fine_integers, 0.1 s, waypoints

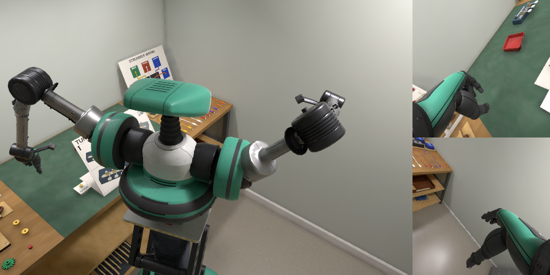R 390 -451 418, 0 0 -100, 100 0 0, 96, tips 15 -12 123, 21 106 124, 4 106 125, -13 107 122, -28 104 102. L 47 667 146, 1 2 -100, -70 -71 -2, 16, tips 15 -25 124, 15 -69 125, 6 -44 74, -10 -40 66, -21 -39 60. Base. Camera -628 -277 1092, 76 20 -62, 29 -96 5
39036,-45053,41850,-22192,-22202,24,9600,1493,-1203,12306,2111,10565,12424,394,10633,12532,-1255,10668,12163,-2816,10435,10223,4702,66734,14569,-28886,11785,-19,1616,1528,-2518,12427,1521,-6876,12517,584,-4390,7411,-967,-3979,6622,-2102,-3869,5980,0,0,0

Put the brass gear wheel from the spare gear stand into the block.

39053,-45029,41796,-22214,-22205,-3,9600,1492,-1200,12307,2112,10562,12425,393,10631,12533,-1256,10666,12164,-2816,10434,10224,4431,62769,14491,-27691,14228,-294,1593,1540,-2506,12427,1497,-6902,12514,618,-4397,7358,-972,-3974,6612,-2166,-3941,5890,-51,-9,6
